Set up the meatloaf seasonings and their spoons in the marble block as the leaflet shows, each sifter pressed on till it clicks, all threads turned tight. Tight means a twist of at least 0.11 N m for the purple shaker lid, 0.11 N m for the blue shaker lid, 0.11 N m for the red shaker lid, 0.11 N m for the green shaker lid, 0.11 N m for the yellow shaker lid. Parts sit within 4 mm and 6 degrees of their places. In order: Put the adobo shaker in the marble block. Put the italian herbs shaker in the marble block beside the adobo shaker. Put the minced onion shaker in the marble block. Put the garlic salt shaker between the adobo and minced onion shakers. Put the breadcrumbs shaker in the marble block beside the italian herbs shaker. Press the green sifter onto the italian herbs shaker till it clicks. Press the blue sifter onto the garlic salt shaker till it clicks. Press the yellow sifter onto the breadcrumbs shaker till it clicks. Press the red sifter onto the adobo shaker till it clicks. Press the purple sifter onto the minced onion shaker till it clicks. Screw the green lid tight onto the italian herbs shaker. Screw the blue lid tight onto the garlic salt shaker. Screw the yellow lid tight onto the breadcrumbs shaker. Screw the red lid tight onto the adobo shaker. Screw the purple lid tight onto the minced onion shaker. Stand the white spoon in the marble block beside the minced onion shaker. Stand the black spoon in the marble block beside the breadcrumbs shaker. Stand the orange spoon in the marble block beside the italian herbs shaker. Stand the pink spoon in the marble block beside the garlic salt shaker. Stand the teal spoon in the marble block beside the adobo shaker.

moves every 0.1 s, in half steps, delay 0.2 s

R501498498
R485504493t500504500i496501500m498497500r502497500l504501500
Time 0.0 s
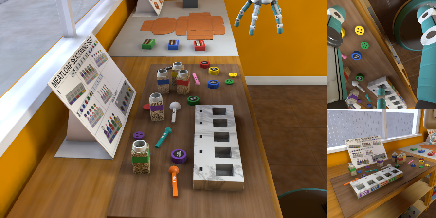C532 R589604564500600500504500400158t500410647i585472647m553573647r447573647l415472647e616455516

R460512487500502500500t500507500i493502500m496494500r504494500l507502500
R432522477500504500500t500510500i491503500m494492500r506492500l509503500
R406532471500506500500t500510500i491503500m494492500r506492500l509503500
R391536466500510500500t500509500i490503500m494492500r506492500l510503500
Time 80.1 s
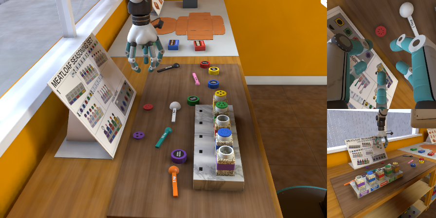C532 R478618511500600500497500400056t500464646i534489646m521529646r479529646l466489647e557494492

hold
hold
R502500501
R502508501e498516499
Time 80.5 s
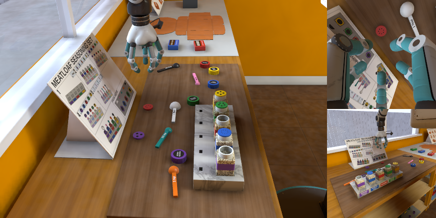C532 R477618511500600500497500400056t500464646i534489646m521529646r479529646l466489647e557494492

R502522501e500528500
R502536501e498540499
R502546501e496548501
R502544501e497546501
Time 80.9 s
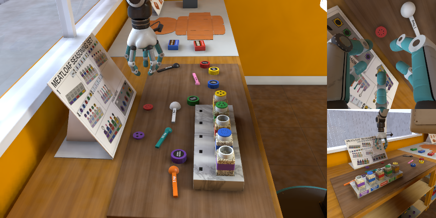C532 R477623511500600500497500400056t500464646i534489646m521529646r479529646l466489647e557500492

R502536501e500542500
R502536501e500542500
R502538501e498544499
R502534501e498540499
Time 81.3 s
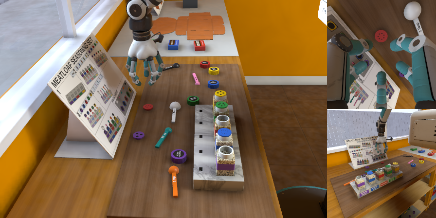C532 R477633511500600500497500400056t500464646i534489646m521529646r479529646l466489647e556509492

R502530501e500538500
R502538501e500542500
R502538501e498542499
R502532501e500538500
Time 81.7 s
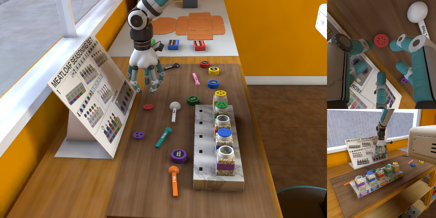C532 R477641512500600500497500400056t500464646i534489646m521529646r479529646l466489647e556517492

R502532501e500540500
R503532499e500540500
R503522499e503532499
R502508501
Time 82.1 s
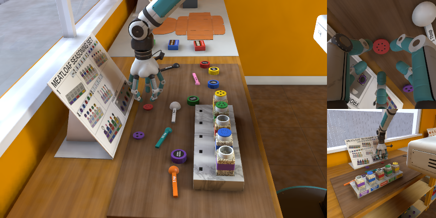C532 R477649511500600500497500400056t500464646i534489646m521529646r479529646l466489647e557525492

hold
hold
hold
hold
